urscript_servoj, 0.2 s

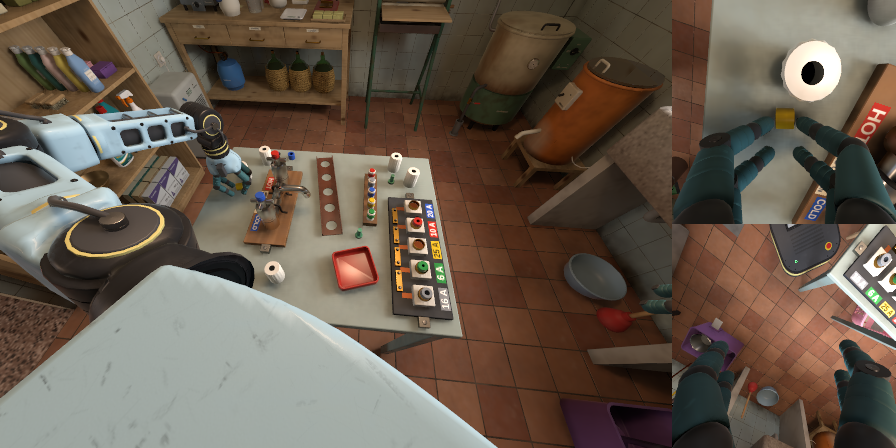R joints 112 77 -90 117 104 -107 -25, 388 -320 255, 0 0 -100, 38 93 0, 112, tips 19 -66 131, 19 66 131, -19 66 131, -19 -66 131. L joints 72 103 -93 99 -89 69 -48, 320 559 28, -1 0 -100, 73 -69 0, 22, tips 19 20 130, 19 -18 130, -19 -18 130, -19 18 130. Torso joints 711. Base. Head 35 57. Camera 110 41 547, 44 31 -84, 57 -82 0
servoj([1.9480, 1.3381, -1.5671, 2.0441, 1.8227, -1.8589, -0.4423]) # right
rq_move(0) # right
set_thumb([0.019, -0.066, 0.131]) # right
set_index([0.019, 0.066, 0.131]) # right
set_middle([-0.019, 0.066, 0.131]) # right
set_ring([-0.019, -0.066, 0.131]) # right
servoj([1.2546, 1.7924, -1.6211, 1.7225, -1.5553, 1.2099, -0.8315]) # left
rq_move(204) # left
set_thumb([0.019, 0.020, 0.130]) # left
set_index([0.019, -0.018, 0.130]) # left
set_middle([-0.019, -0.018, 0.130]) # left
set_ring([-0.019, 0.018, 0.130]) # left
set_torso([0.711])
set_base([0.000, 0.000, 0.0000])
set_head([0.6105, 0.9952])

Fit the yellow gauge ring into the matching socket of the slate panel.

servoj([1.2378, 1.7779, -1.6415, 1.7103, -1.5580, 1.1694, -0.8308]) # left
rq_move(191) # left
set_thumb([0.019, 0.022, 0.131]) # left
set_index([0.019, -0.022, 0.131]) # left
set_middle([-0.019, -0.022, 0.131]) # left
set_ring([-0.019, 0.022, 0.131]) # left
